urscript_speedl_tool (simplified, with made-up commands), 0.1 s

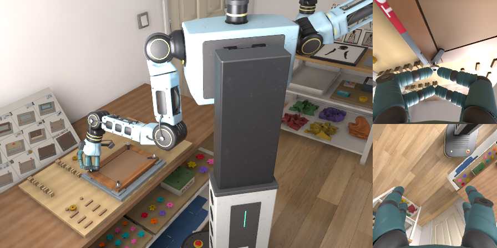R 463 480 1301, 0 100 0, -99 0 -14, 112, tips 19 -66 131, 19 66 131, -19 66 131, -19 -66 131. L -431 828 956, -36 90 -23, 53 0 -85, 6, tips 19 11 109, 19 -12 109, -19 -6 108, -19 7 108. Base. Camera 904, -2 55 83, 100 4 0

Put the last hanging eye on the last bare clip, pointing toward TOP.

right: speedl(in_tool([0.000, 0.000, 0.000, 0.00, 0.00, 0.00]), a=5)
right: rq_move(0)
right: set_thumb([0.000, 0.000, 0.000])
right: set_index([0.000, 0.000, 0.000])
right: set_middle([0.000, 0.000, 0.000])
right: set_ring([0.000, 0.000, 0.000])
left: speedl(in_tool([0.006, -0.002, 0.019, 0.00, 0.00, 0.00]), a=5)
left: rq_move(255)
left: set_thumb([0.000, 0.000, 0.000])
left: set_index([0.000, 0.000, 0.000])
left: set_middle([0.000, 0.000, 0.000])
left: set_ring([0.000, 0.000, 0.000])
set_base([0.000, 0.000, 0.00])
